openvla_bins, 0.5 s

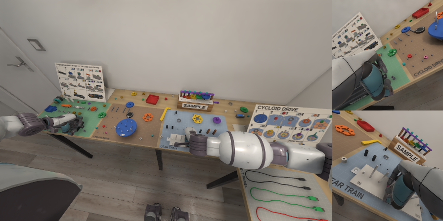R 140 206 744, 0 65 76, 14 -76 64, 0, tips 24 43 133, 27 71 135, 9 56 78. L -596 122 748, -1 65 76, -13 75 -64, 12, tips 24 -35 133, 26 -81 135, 8 -54 93. Base. Head 9 50. Camera 710, 0 -65 -76

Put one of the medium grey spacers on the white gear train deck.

128 128 128 128 128 128 0 128 128 128 128 128 128 128 128 128 131 144 164 128 128 128 19 128 127 127 128 130 128 128 128 128 128 128 128 128 128
